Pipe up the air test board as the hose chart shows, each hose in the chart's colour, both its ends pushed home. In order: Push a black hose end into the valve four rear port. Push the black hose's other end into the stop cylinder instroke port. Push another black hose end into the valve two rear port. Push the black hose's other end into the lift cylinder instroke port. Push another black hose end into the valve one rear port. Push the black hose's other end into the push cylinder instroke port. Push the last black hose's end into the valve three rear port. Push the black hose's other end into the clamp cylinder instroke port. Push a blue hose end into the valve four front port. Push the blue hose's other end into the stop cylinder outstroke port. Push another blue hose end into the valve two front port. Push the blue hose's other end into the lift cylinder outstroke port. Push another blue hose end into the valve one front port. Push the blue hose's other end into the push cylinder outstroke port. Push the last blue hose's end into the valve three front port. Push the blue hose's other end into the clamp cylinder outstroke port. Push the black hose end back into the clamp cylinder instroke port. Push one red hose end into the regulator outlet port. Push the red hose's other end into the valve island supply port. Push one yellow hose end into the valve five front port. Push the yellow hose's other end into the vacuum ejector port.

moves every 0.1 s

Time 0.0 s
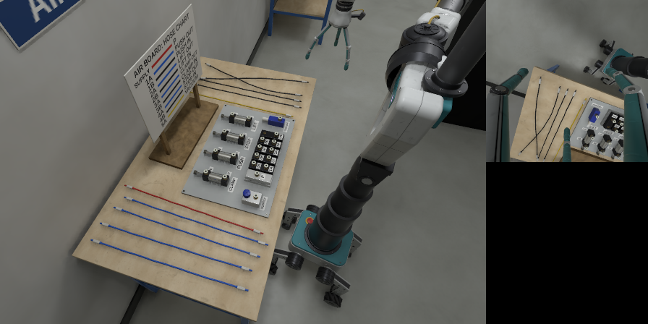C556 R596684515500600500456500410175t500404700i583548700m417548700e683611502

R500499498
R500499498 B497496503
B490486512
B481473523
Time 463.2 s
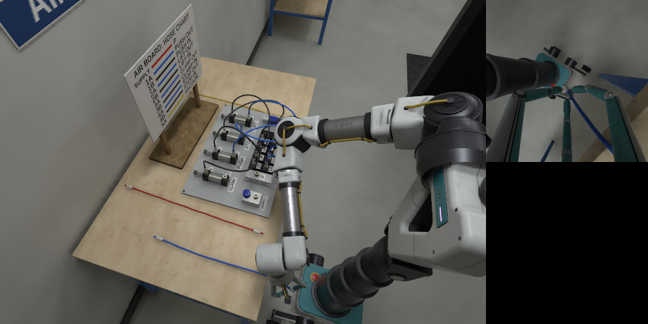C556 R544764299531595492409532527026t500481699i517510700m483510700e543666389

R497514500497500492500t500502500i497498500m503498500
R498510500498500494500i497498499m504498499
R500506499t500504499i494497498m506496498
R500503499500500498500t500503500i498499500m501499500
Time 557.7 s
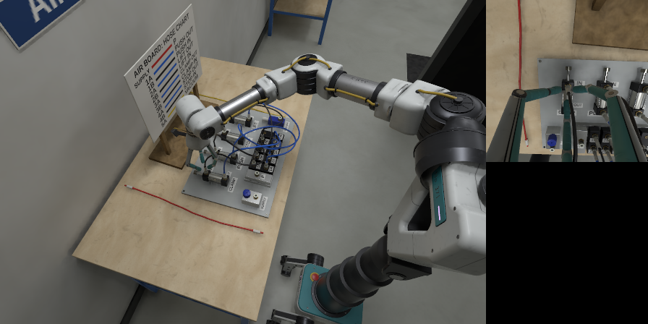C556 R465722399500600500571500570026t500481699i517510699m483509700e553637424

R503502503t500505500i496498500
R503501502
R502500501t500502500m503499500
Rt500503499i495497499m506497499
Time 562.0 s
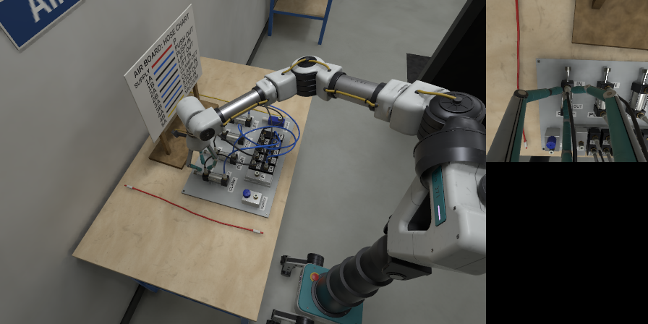C556 R465723399500600500571500570024t500482700i516509699m482509700e553638424

R491475485500499500500t500499500e490487493
R488468480500497500500t500502500i498499500m502500500
R487463472500493500500t500508498i492495498m510495497
R487461464500486500500t500502500i499499500m503499499
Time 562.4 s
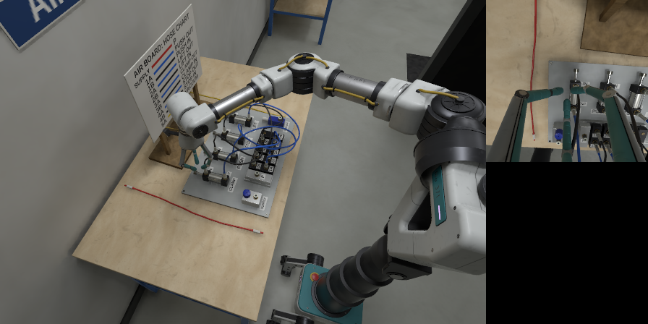C556 R461713392500600499567501574015t500487699i511506698m487507698e549634421

R489463456500477500500m501500500
R490466451500468500500i503502501
R496474450499461499500t500499500e482486480
R500482453498457499500e486490483
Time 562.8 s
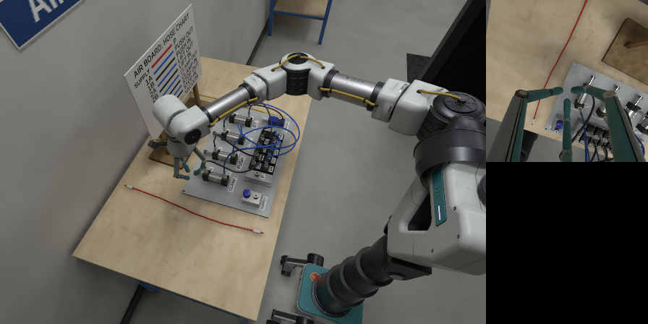C556 R458703376500600499535501594020t500484700i514508699m486509699e542629415

R507493461496456498500e492496489
R513502470494457497500e495503493
R517510478492458496500e500507498
R520515482492459496500e500509499
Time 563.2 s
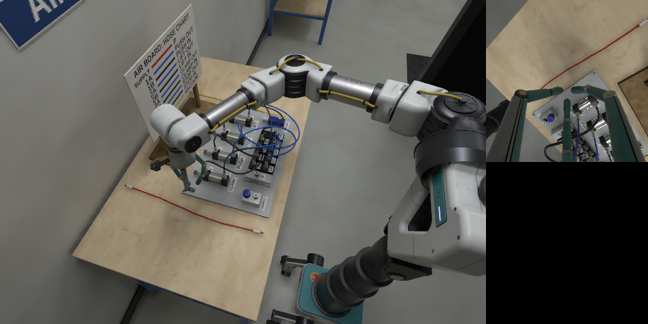C556 R462704366506600494485507599020t500484699i514508699m486509699e540628412

R521517483491459496500
R521518483491459495500
R522518483491458495500
R521518483492458495500
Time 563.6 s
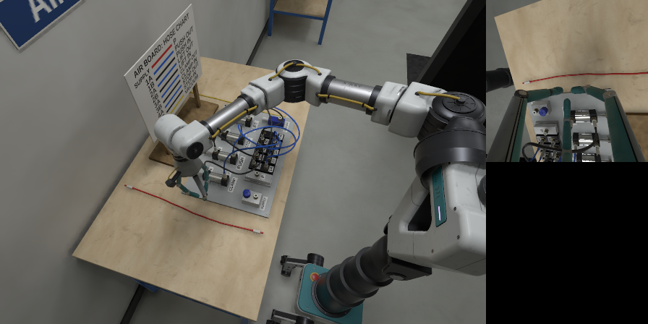C556 R470710360515598488441518579020t500484699i514508699m486509699e540632411

R521518483492459495500
R520517484492461495500
R517515485493465495500
R515512487494471496500e495505489
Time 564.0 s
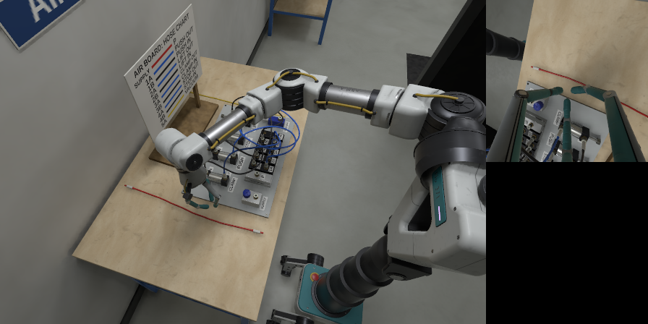C556 R477716355526596489415528544020t500484699i514508699m486509699e539636407

R511508490496479498500
R507504494498487499500
hold
hold
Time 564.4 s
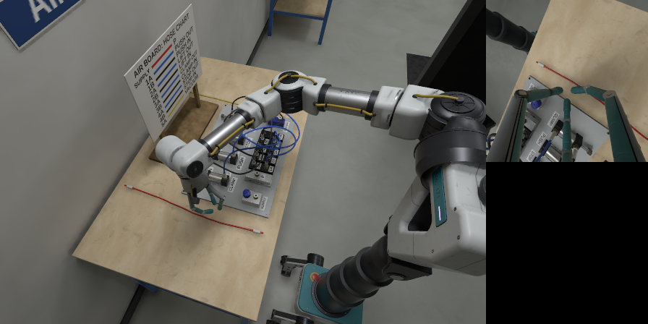C556 R479718354529595491409531529020t500484699i514508699m486509699e538637405

hold
R501499499
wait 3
R502510498500499500500
R503523496500498500500
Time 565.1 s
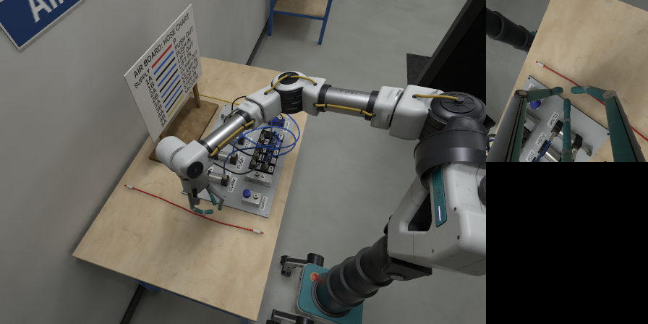C556 R479720354529595491409531529020t500484699i514508699m486509699e538637405

R504539494500497500500
R504548493500496500500
R504551494500496500500
R504547495500496500500
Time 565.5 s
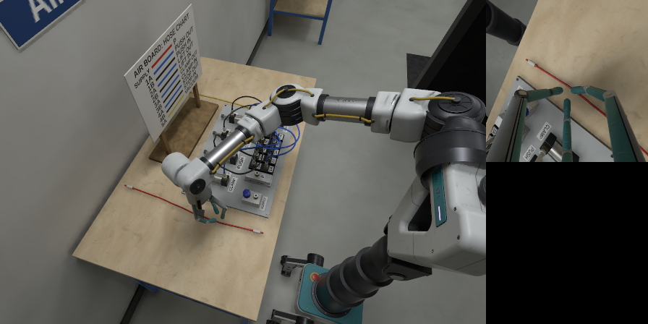C556 R480736352530595492408531525020t500484699i514508699m486509699e538645401

R503537496e500516488
R502526497
R502515498
R501507499t500503500i498499500m502499500
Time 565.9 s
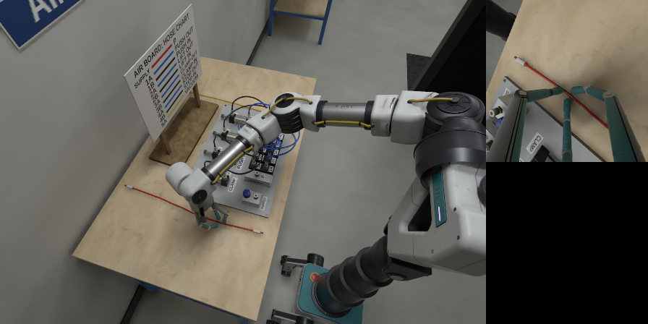C556 R481745351531595492408532523020t500484699i514508699m486508699e538650397

R501503499t500505500i496498500m504498500
Rt500505500m504498500
Rt500505500i496498500m504498500
Rt500505500i496498500m503498500
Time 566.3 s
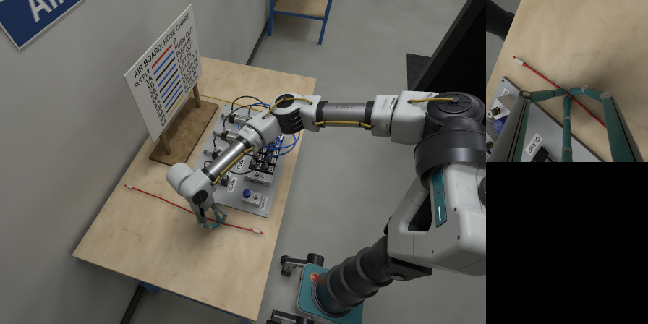C556 R481745351530595492408531523008t500490700i509505699m491505699e538650397

Rt500505500m503498500
Rt500506500i497498501m503498501
R500499499t500502499i497498500m504498500
Rt500501499i496498500m505497500
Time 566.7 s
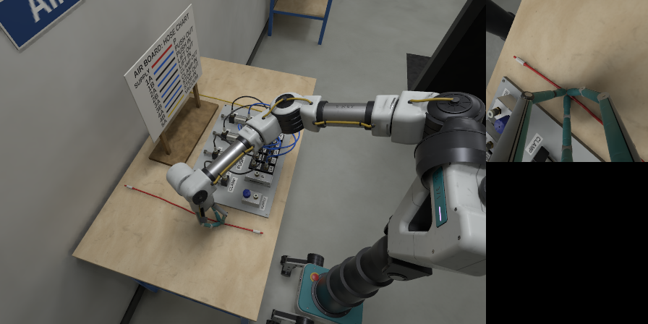C556 R481745351530595492408531523003t500492700i506503700m492504700e538650397

R500500499i495497500m506497500
hold
Ri493498499m507497499
Ri493498499m508497499
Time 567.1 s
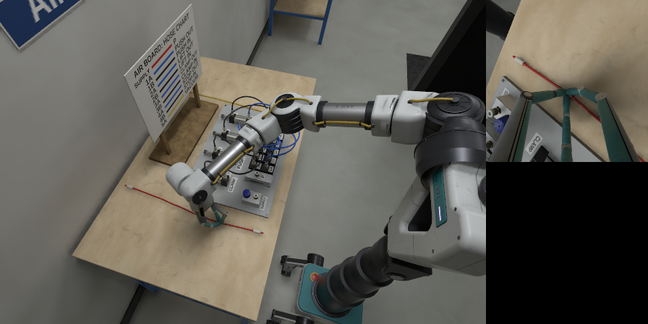C556 R481745351530595492408531523001t500492700i506501701m493502701e538650397

Rt500504499i492498497m508497497
R504501498t500509497i487495494m513494494
R514501496i486495494m514494494
R526500493
R543500489
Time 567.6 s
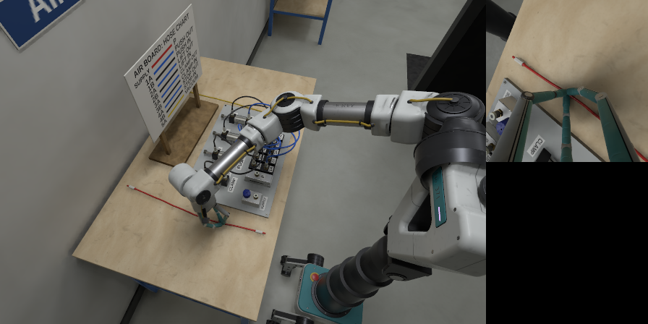C556 R484745351530595492408531523000t500494699i506501701m494502701e540650400

R557500485
R567500483e526506535
R572500482e527505533
R574500481e527506530
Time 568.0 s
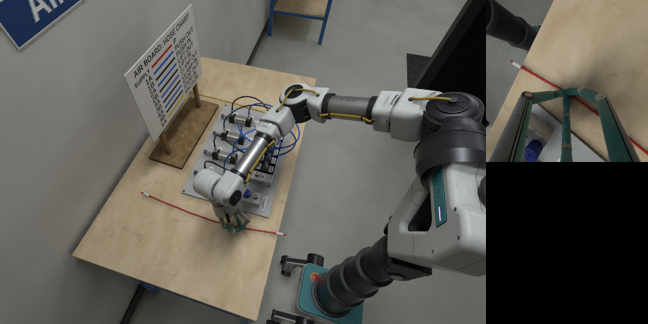C556 R501745346529595493408530523000t500494699i506501701m494502701e548652411

R573500481e526508525
R567500482
R557500485
R541500489
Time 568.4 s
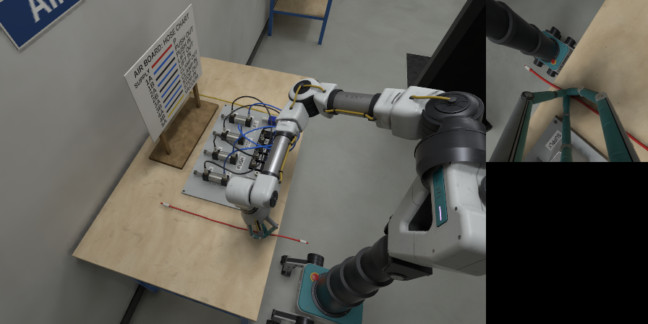C556 R526745340529595493408530523000t500494699i506501701m494502701e556655419

R526500492m513494495
R513500496t500504498i491497496m509496496
Rt500498500i499502498m501501498
R503500498t500494501i504505499m496504499
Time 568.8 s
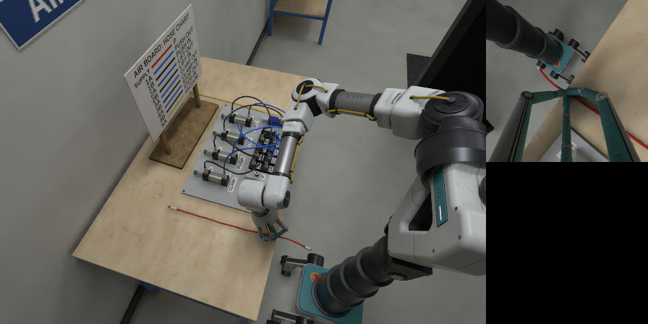C556 R532745339530595492408531523001t500493699i506501700m493503700e558656420

Ri505505499m495504499
Ri505505500
Rt500499500m497503500
hold
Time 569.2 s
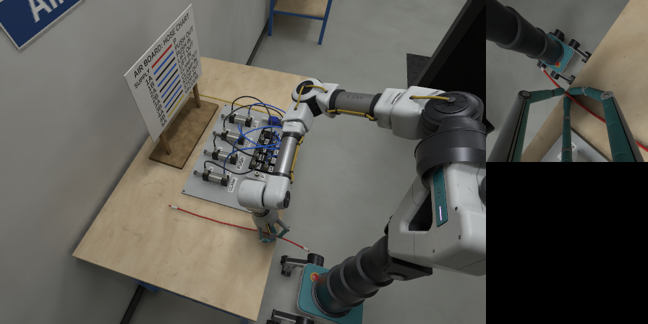C556 R533745338530595492408531523011t500488700i511506699m489506699e558656420

Rt500497500i504503501m496503501
R499497499t500493500i508505501m491505501
R498494500i509506501m491506501
R497491500i507505500m492505500
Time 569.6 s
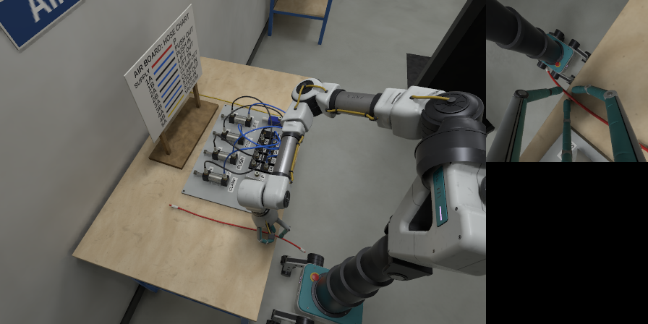C556 R532745339530595492408531523027t500482700i518510700m482511700e558656420

R496490500i501501500m499501500
R497491500i498498500m503498500
R498493499i497498500
hold
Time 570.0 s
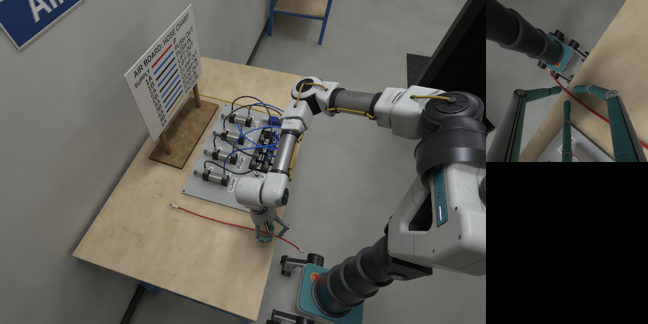C556 R531742339530595492408531523028t500481700i518511700m482511700e557655420

R500498499i499499500m501499500
hold
hold
hold
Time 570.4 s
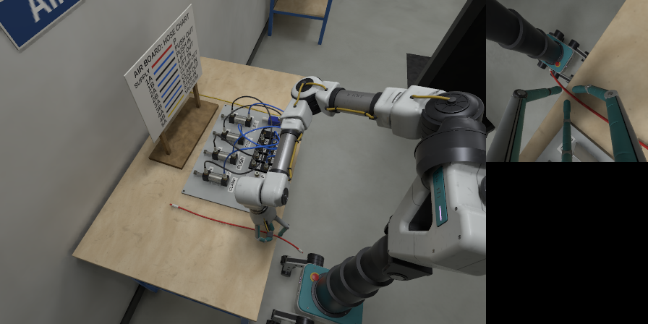C556 R531742339530595492408531523026t500481700i517510700m483510700e557654420

hold
hold
hold
hold
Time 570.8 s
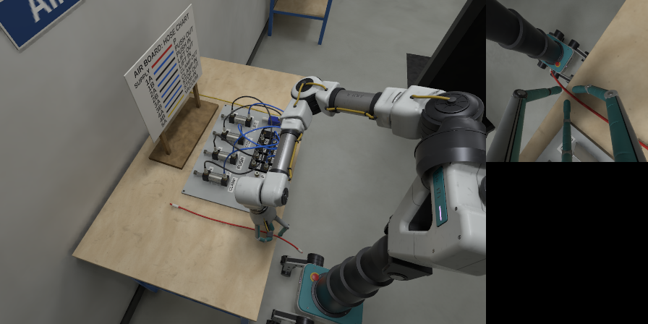C556 R531742339530595492408531523026t500481700i517510700m483510700e557654420

hold
R512499496501500501500
R525501494501500502500
R541506490501501504500
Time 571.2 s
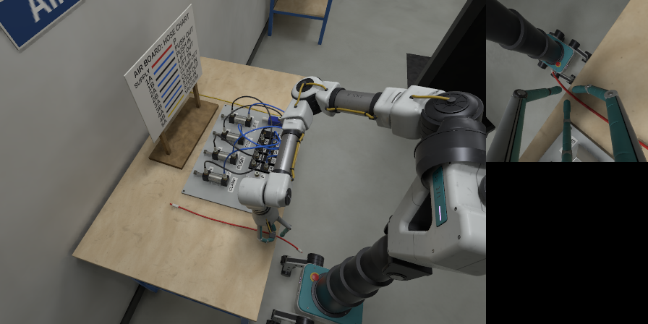C556 R533742338530595493408531523026t500481700i517510700m483510700e558655421

R549512489501502505500e520513510
R551523488502502505500
R545532488502502504500
R534537491501502503500
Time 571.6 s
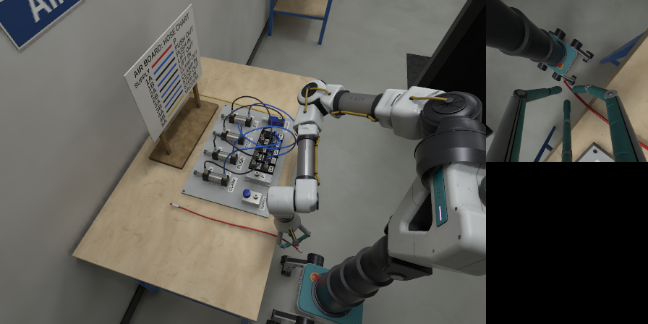C556 R550749335524597494407525526026t500481700i517510700m483510700e565661423

R522535494
R511526496500501502500
R505516498
R501507498
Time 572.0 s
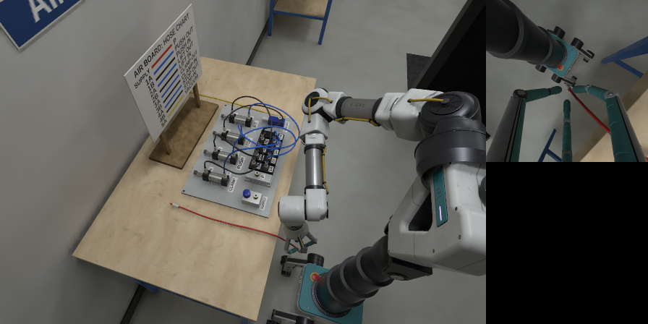C556 R555759333522597494406523527026t500481700i517510700m483510700e569668421

hold
hold
hold
hold
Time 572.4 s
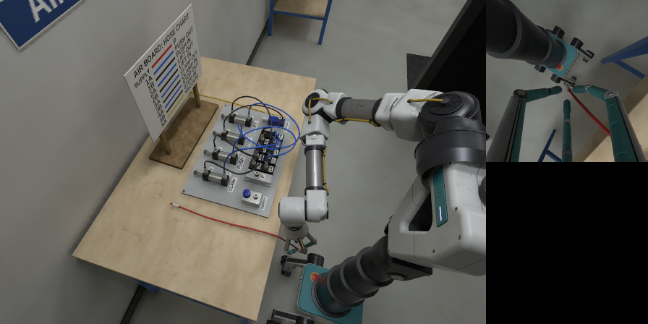C556 R555759333522597494406522527026t500481700i517510700m483510700e569668421

hold
hold
hold
hold
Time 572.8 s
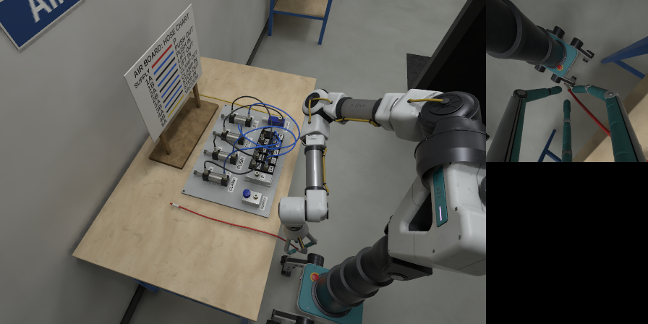C556 R555759333522597494406522527026t500481700i517510700m483510700e569668421

hold
R499506500500500497500
R497512500499500493500
R496519500498500490500
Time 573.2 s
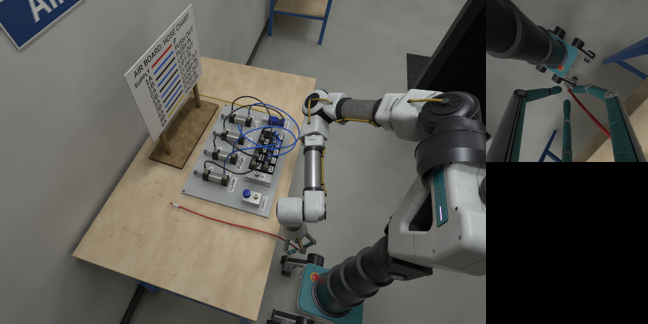C556 R555761334525597494407525527026t500481700i517510700m483510700e568668420

R495520500498500489500t500504500i497499500m503499500
R496517500498499491500t500504499i496498499m503498499
R498511499499500494500t500505498i494497498m506496498
R500506499t500501500i499499500m501499500
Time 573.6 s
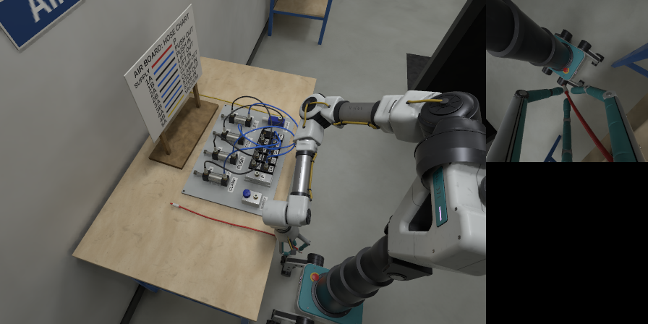C556 R554767334535593492410536526017t500486699i513508699m487507699e566670417

R500502499500500499500t500503499i497498499m504498499
Rt500499501i501500501m499501501e498496501
Rt500502499i496498499m504498499
Rt500500501i500500501m500500501
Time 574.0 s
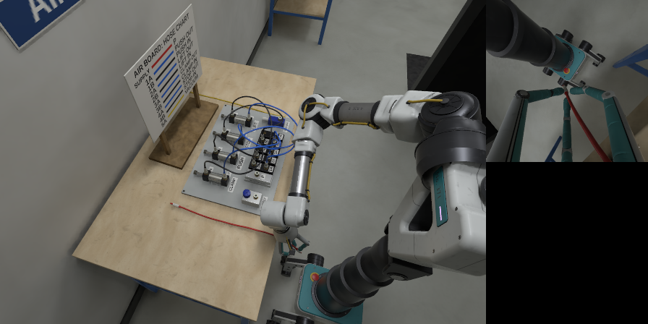C556 R554768334536593492411537526014t500486699i511506699m489507699e565669417

R501499499t500503501i497499501m503498501
Rt500503501i498499501
Rt500505500i496498500m504498500
Rt500506500i496497500m505497500
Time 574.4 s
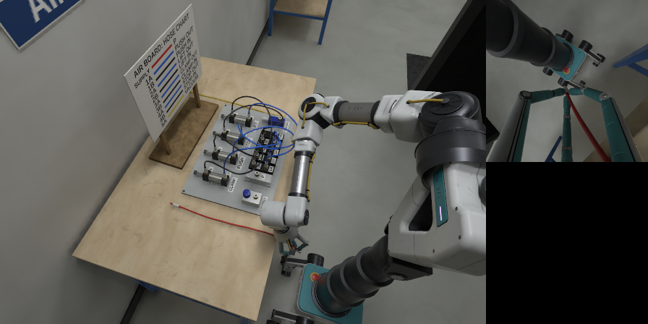C556 R554768334536593492411537526007t500490700i509505700m491505700e565669417

Rt500502499i499499499m502499499
Rt500505498i493496497m507496497
Rt500506498i492495497m508495497
hold
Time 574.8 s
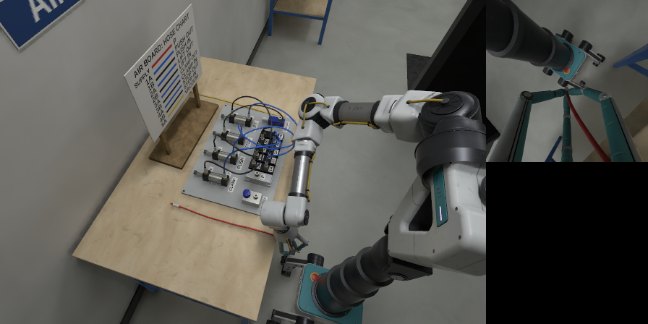C556 R554768334536593492411537526004t500493699i508505700m492504700e565669417

hold
Rm507496497
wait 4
R500500499
hold
hold
hold
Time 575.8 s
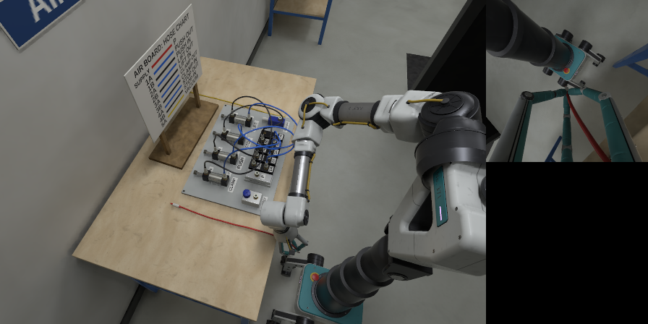C556 R554768334536593492411537526004t500493700i508505700m492504700e565669417

R499486500500498504500t500507498i491495497m509495497
R498471500501496508500t500508497i489494496m510494496
R495451501501493512500m511494496
R494437501502491514500
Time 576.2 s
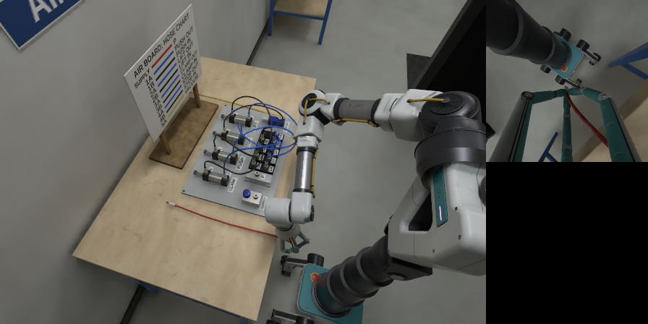C556 R553763334531595493408532523004t500493700i508505700m492504700e566666420

R491426502501487512500e488464515
R490421502501484508500
R487419502501478502500
R486418502501474497500
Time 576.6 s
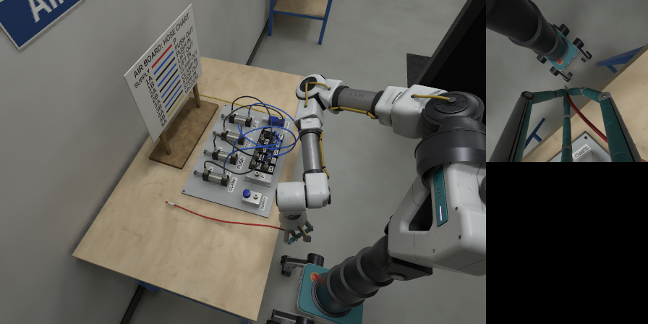C556 R548735336519598498402519505004t500493700i508505700m493504700e560653424

R486418502499470495500
R487417501498468494500
R487417502496467495500
R488417502495467496500
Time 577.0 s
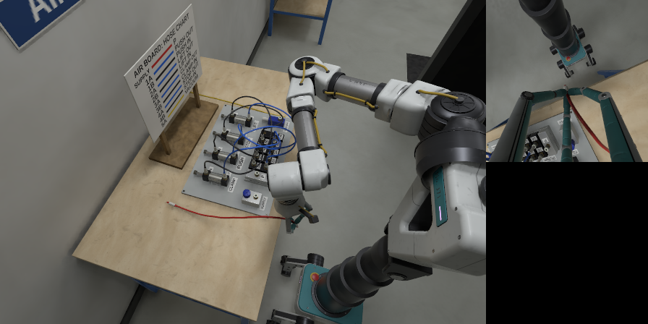C556 R543707337523597504407523470004t500493699i508505700m492504700e551635422

R489417502493465498500e491447500
R491417501492463500500e495434503
R494416501491460502500e501434503
R496416501491457504500e508429504
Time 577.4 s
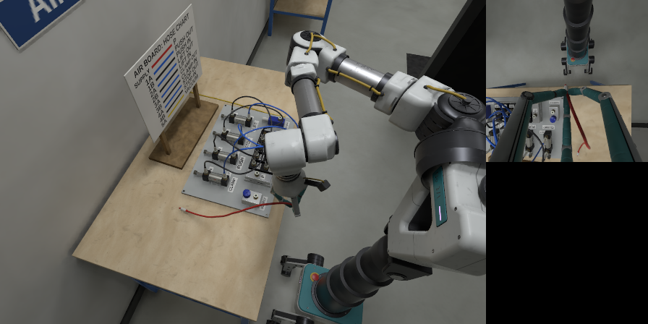C556 R540679338521598504429518432004t500493699i508505700m492504700e548614423

R498416501491455506500e513437504
R498417501491454508500e520436505
R499418501492453510500e523446506
R499421502494453510500e527448507
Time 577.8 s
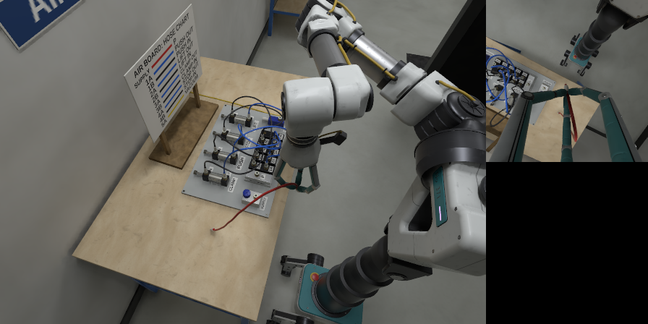C556 R538651339510600502473505404004t500493699i508505700m492504700e554593424

R499431504495453509500e526460507
R499444508497453506500e525468507
R499463513498452503500e522484511
R500479518500452501500e521494514
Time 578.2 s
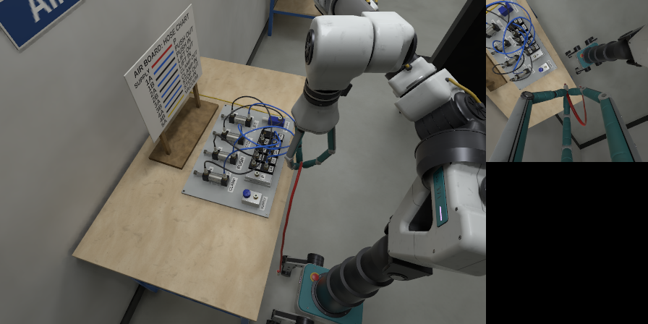C556 R537630342500600500528500404004t500493699i508505700m492504700e562580426

R500492522500453500500e522501517
R500502524500454500500e521508519
R499514523500459499500e516519520
R497528522500464499500e515524520
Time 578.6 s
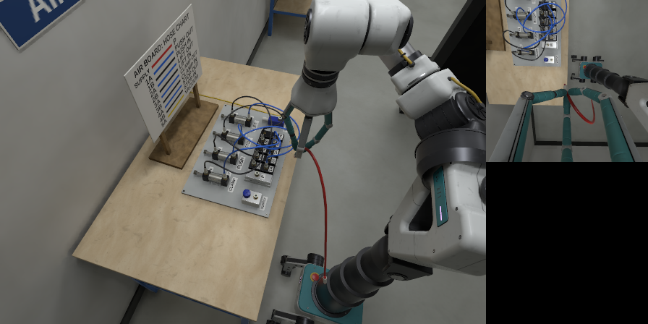C556 R536630350500600499574499432004t500493699i508505700m492504700e568582432

R493545520500472497500e512529519
R490558519500479495500e509534518
R489569518500484494500e505544517
R488574517499487494500e504549515
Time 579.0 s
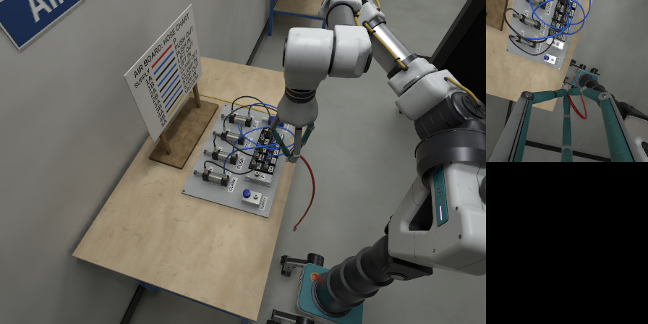C556 R534648358506600500590495456004t500493699i508505700m492504700e570593437

R488576517499490496500
R488575517499492498500
R488573516500495501500
R487569515500497504500
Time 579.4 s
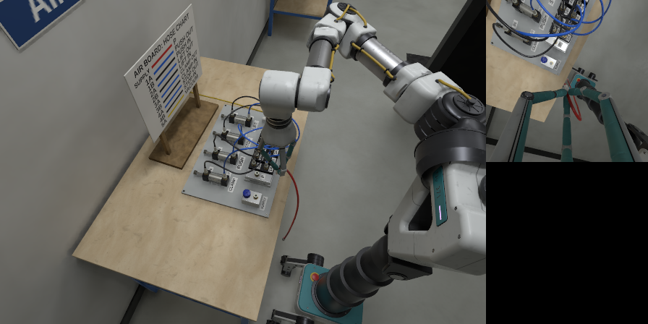C556 R529674364510599499593490466004t500493699i508505700m492504700e571610440

R488560513500498506500e517534510
R490549511500499506500
R493533507
R496520503501500503500
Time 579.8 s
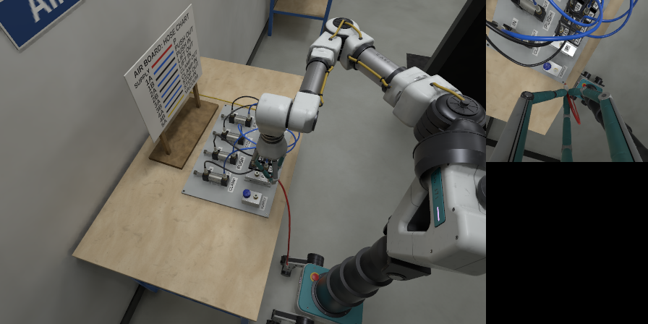C556 R525693368505600499594495468004t500493699i508505700m492504700e575620443

R498509500
hold
R500500499500500501500
hold
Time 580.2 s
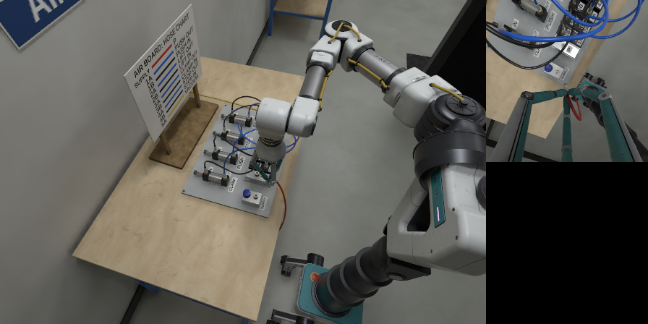C556 R524695369504600500595496468004t500493699i508505700m492504700e575622443

hold
hold
hold
R501498498
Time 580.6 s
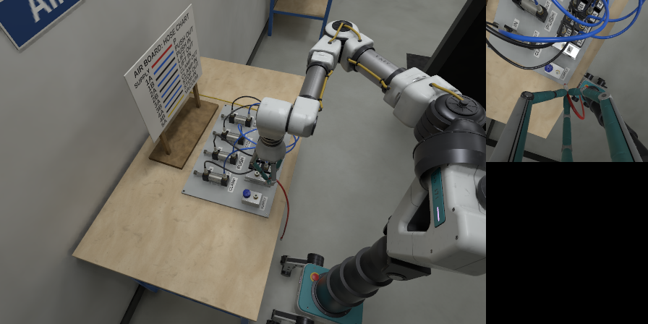C556 R524695369503600500595497468004t500493699i508505700m492504700e575622443

hold
hold
hold
hold
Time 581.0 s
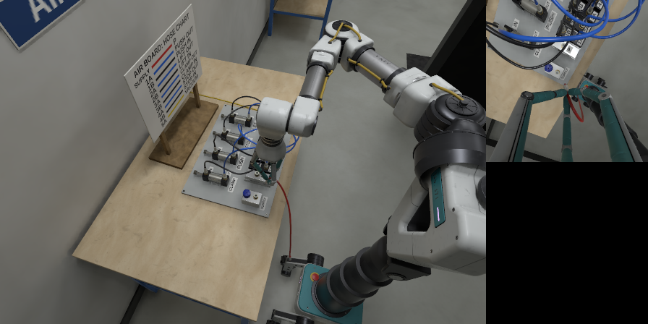C556 R524695369503600500595497468004t500493699i508505700m492504700e575622443

hold
R496510499
R491522500
R485537502
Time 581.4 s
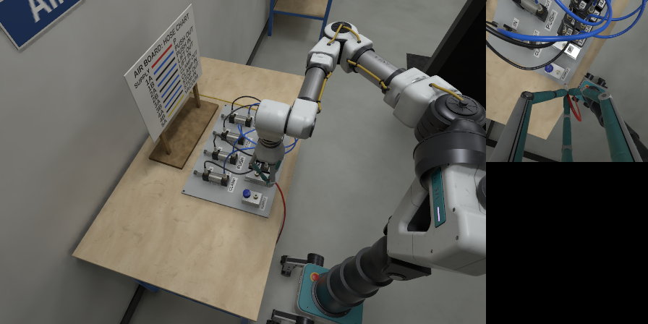C556 R523698369503600500595497468004t500493699i507505700m492504700e575623442

R483543503
R485542503
R489535502
R493524501
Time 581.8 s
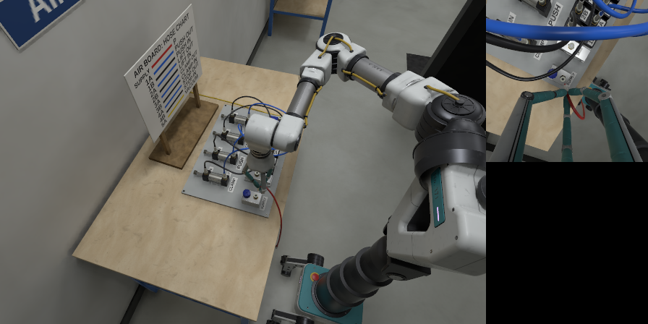C556 R518712370504600500595496468004t500493699i507505700m492504700e573631440

R497514500
hold
hold
hold
